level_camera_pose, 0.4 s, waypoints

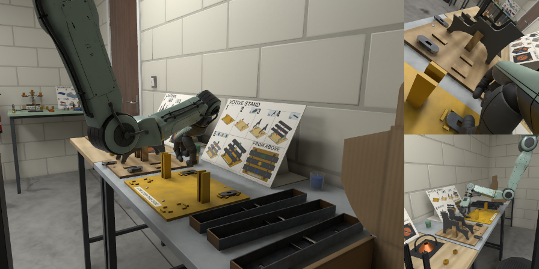R -59 300 1051, 3 100 1, -54 0 84, 22, tips 22 28 129, 22 85 131, 8 53 89, -14 49 79. Base. Camera 329, 0 18 98, 100 -1 0
R485575513503600501446500584022t500500500i500500500m500500500r500500500 B500500500

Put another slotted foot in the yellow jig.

R470574530509599506448500585022m500500501
